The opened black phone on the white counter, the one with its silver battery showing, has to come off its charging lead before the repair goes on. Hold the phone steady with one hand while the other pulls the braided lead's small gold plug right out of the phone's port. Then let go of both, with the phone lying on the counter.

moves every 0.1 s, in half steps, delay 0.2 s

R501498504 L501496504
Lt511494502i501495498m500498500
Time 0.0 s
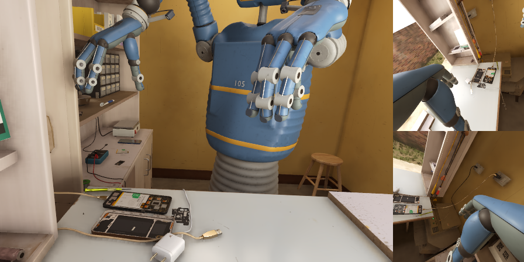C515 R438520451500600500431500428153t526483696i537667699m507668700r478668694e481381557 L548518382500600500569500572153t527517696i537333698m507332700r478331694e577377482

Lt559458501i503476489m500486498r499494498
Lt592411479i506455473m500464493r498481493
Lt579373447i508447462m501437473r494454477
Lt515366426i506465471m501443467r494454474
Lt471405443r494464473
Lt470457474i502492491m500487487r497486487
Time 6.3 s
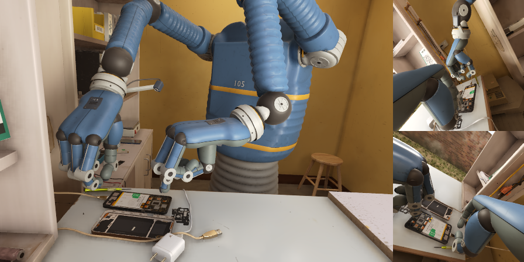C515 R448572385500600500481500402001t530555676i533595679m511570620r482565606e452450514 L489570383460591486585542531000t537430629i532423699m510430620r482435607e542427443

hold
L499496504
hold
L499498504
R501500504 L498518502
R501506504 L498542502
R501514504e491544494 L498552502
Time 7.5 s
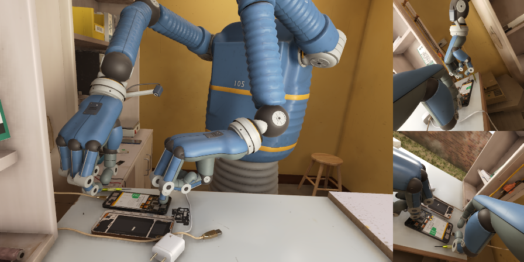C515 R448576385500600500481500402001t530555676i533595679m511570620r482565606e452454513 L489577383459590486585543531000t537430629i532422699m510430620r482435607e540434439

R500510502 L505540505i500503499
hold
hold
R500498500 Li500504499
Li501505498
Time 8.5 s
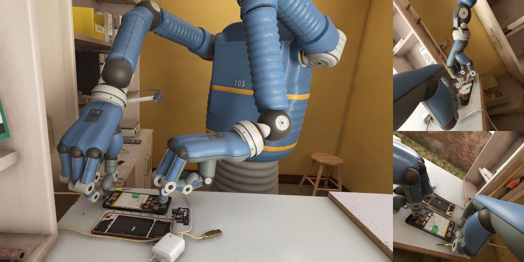C515 R448579385500600500481500402001t530555676i533595679m511570620r482565606e452458512 L489578383456589486584546530000t537429629i531420699m510430620r482435607e540437437

R506512501 Li501508497
R510508502 L503536505
R509504504500500500500
Li501505498
Rt500499501
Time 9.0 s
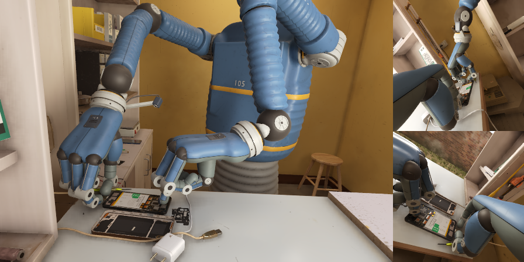C515 R448582385500600500480500402000t530556676i533595679m511570620r482565606e453459511 L489578383457589486584545530000t537430629i532423698m510430620r482435607e540436438

Rt500498501 Li501506498
hold
Ri499501500
Li500504499
R504502503498500500500t500504500i500496500
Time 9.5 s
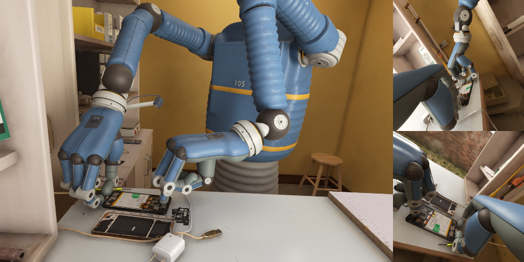C515 R449582385500600500480500402001t529556676i533595679m511570620r482565606e453459511 L489578383457589485584545530000t537431629i532423698m510430620r482435607e540436438

R503498505489500502500t500505500 Li501506498
R503494507483500503500t500505500i501495500
R503494509t500498500i501495500 Li501508497
Ri501495500 L505536505i501508497
R503500505i500495500 Li501509497
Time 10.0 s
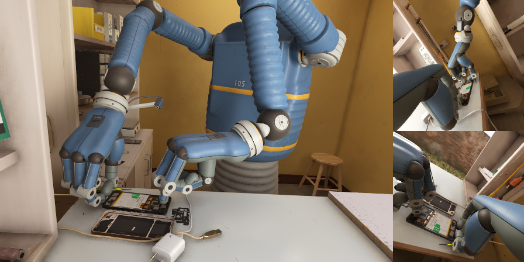C515 R449582385499600494480494402000t529559676i533591679m511570620r482565606e457452510 L489578383457589485584546530000t537430629i531421699m510430620r482435607e540436438

Rt501504499i500498499m500500499
Rt502512496i502491495m500500496r500500496 Li501510496
Rt503521491i504484489m500499495r500500495
Rt504526487i505477484m500499495r500500495
R506498503498500500500i502476484m500500495r500500495 Li502511496
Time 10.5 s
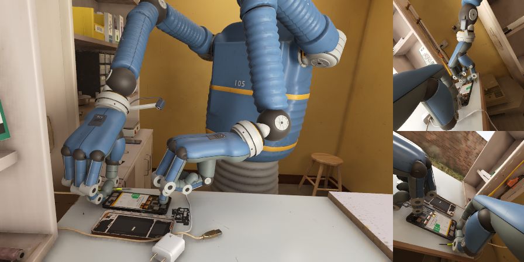C515 R449582385499600493480493402000t530559676i534587679m511570617r482565604e458452510 L489578383457589485584546530000t537429629i531422699m510430620r482435607e540436438

Rt505525487i501475483m500500495r500501495 L507538507i501509497
R504498503m500500495r500501496
Rm500500495r500501496 Li502511496
Rm500500495r500501496
Rm500500495r500501496 Li502511496
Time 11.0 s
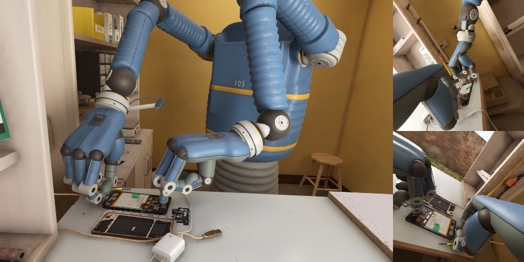C515 R448582385499600492480492402000t529560675i533587679m511569609r481566596e458451510 L489578383457589485584546530000t537430629i531422699m510430620r482435607e540436438

Li502511496
Rm500502497r500502497
hold
R508502501 Li502512496
R508506501
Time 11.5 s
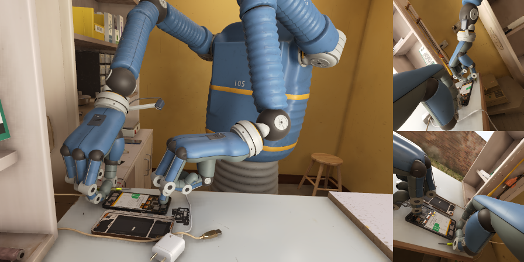C515 R448582385499600492480492402000t529560675i533587679m511571602r481568591e458451509 L489578383457589485584546530000t537430629i532422699m510430620r482435607e540436438

R508512503
R506518503
R504520503
R499522504
R495522503 L507536505
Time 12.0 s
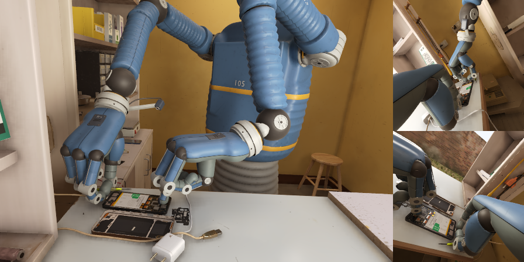C515 R448582385499600492480492402000t529560675i533587679m511571602r481569590e458452509 L489578383457589485584545530000t537430629i532423699m510430620r482435607e540436438

R493522503 L509536506
R489520502
R488520500
R486520501502500500500 L511536506
R484520507
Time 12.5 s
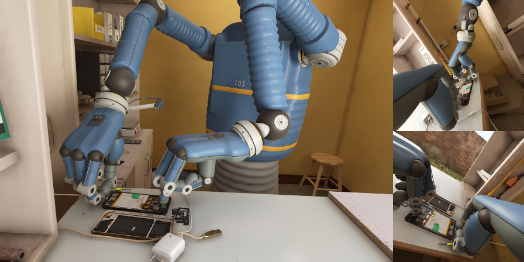C515 R448582385499600493480493402000t530560675i533587679m511571602r481569590e456454510 L489578383457589485584545530000t537430629i532422699m510430620r482435607e540437438

R484520509502500500500
R485520505502500500500 L513536506
R483518505504500501500
R482518509504500501500t502526487i505476485m500501499 Li502512495
R484518509504500501500
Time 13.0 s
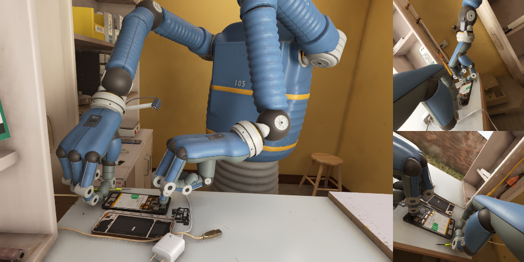C515 R446582384500600494481494402000t532560675i533586678m511571602r481569590e452458512 L489578382457589485584546530000t537430629i531422699m510430620r482435607e540437437

R485516505504502501500 Li502514494
R489516502504500499500
R493514505504500499500 Li503519492
R493512507
R491512505502500500500t503524488i504479487 L509538506i504519492
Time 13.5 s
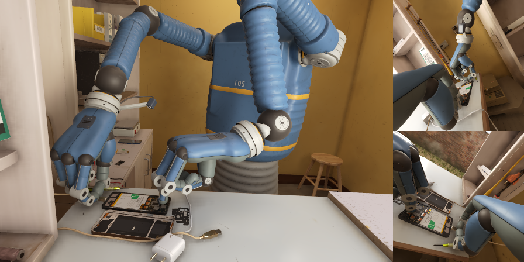C515 R444583384500600499480499402000t530563675i534583677m511572601r481569590e450463513 L489578382456589485583546530000t537429629i531420699m510430620r482435607e540437437

R487512504 Li504520492
R484510501502500500500 L511538506
R482508499502500500500i504479487 Li501518493
R480506500
R479506502
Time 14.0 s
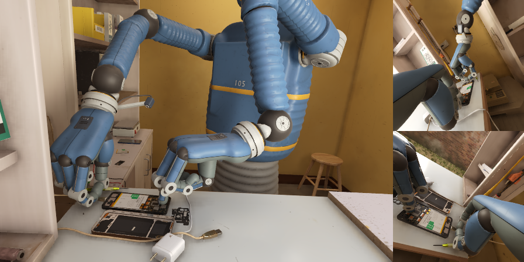C515 R443583384501600501481501402000t530563675i534583677m511572601r481569590e450466512 L489578382456589485583546530000t537429629i534420700m510430620r482435607e541437437

Rt503525487 Li503519493
hold
Ri504478487 L511536508i503518493
R501506506
Li502516493
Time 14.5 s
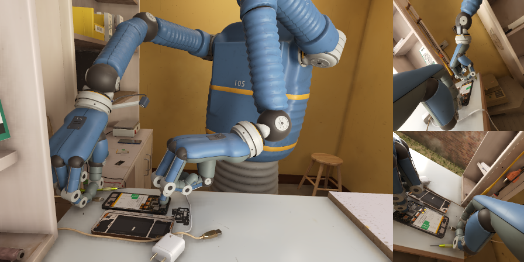C515 R440583383501600501480501402000t530563675i534583677m511572601r481569590e449467513 L489578382457589485584546530000t537430629i532423698m510430620r482435607e540436437

Ri504478486
Li503517493
L511538508i503519492
Li504520492
R499506506502500500500
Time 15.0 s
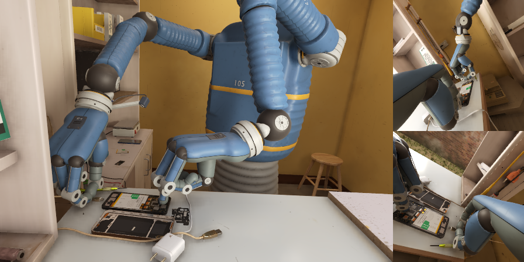C515 R440583383501600501480501402000t530563675i535583677m511572601r481569590e449467513 L489578382456589485584546530000t537429629i531422699m510430620r482435607e540436437

R493506505 Li503519492
R491506503
R485506503502500500500 L510538510
R487506504
hold
